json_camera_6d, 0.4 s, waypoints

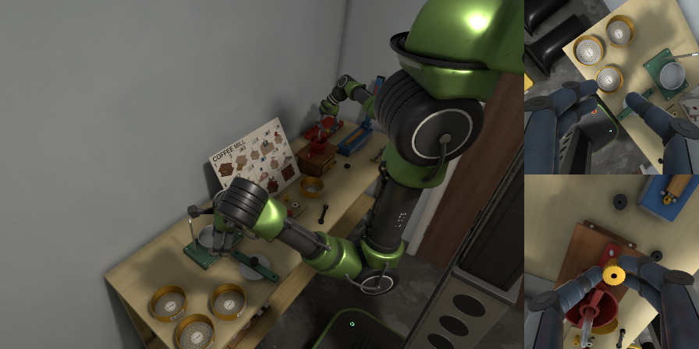R 313 -216 1539, 4 79 62, 99 6 -15, 17, tips 0 -17 145, 12 16 146, -12 18 146. L -110 162 775, -29 71 64, -15 -69 71, 30, tips 0 24 146, 12 -23 147, -12 -23 147. Base. Camera 1765, -1 -78 -62
{"right": {"position": [0.313, -0.216, 1.539], "rotation": [0.156, -0.616, 0.772, 0.987, 0.064, -0.149], "gripper": 0.017, "thumb": [0.000, -0.017, 0.145], "index": [0.012, 0.016, 0.146], "middle": [-0.012, 0.018, 0.146]}, "left": {"position": [-0.110, 0.162, 0.775], "rotation": [-0.946, -0.104, -0.307, -0.153, -0.692, 0.706], "gripper": 0.030, "thumb": [0.000, 0.024, 0.146], "index": [0.012, -0.023, 0.147], "middle": [-0.012, -0.023, 0.147]}, "base": [0.000, 0.000, 0.000]}

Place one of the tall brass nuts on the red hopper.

{"right": {"position": [0.312, -0.208, 1.547], "rotation": [0.156, -0.618, 0.770, 0.987, 0.064, -0.149], "gripper": 0.003, "thumb": [0.000, -0.009, 0.142], "index": [0.012, 0.009, 0.143], "middle": [-0.012, 0.010, 0.143]}, "left": {"position": [-0.110, 0.162, 0.776], "rotation": [-0.946, -0.103, -0.306, -0.153, -0.693, 0.705], "gripper": 0.030, "thumb": [0.000, 0.025, 0.146], "index": [0.012, -0.023, 0.146], "middle": [-0.012, -0.023, 0.147]}, "base": [0.000, 0.000, 0.000]}
